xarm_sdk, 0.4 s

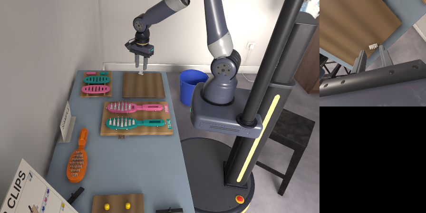R 451 -97 56, 0 0 -100, 95 -32 0, 34. Base. Camera 237 1003 717, 7 -77 -63, -99 -15 8
arm.set_servo_cartesian([450.8, -97.4, 56.3, 180.0, 0.0, 71.3])
arm.set_gripper_position(262)
base.move(0.0, 0.0, 0.0)

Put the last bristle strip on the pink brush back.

arm.set_servo_cartesian([450.9, -100.2, 51.7, 179.7, 0.3, 71.4])
